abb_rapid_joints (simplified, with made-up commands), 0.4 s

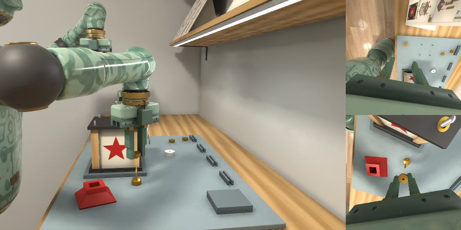R joints 106 37 -90 101 -121 112 -98, 501 -158 107, 0 0 -100, 81 59 0, 23. L joints 145 64 -97 117 -113 143 -99, 363 301 293, 0 0 -100, 98 -18 0, 46. Torso joints 275. Base. Camera 487 -805 322, 16 97 -18, 99 -16 2
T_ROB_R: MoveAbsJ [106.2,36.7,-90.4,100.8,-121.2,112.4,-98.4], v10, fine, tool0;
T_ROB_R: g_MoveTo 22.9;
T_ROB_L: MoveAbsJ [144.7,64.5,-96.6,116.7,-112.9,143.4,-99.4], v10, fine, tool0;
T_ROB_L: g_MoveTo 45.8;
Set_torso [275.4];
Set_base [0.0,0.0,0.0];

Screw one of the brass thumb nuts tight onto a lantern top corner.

T_ROB_R: MoveAbsJ [114.0,29.4,-90.8,93.3,-116.4,116.9,-111.8], v200, fine, tool0;
T_ROB_R: g_MoveTo 0.0;
Set_base [0.1,-0.1,0.0];
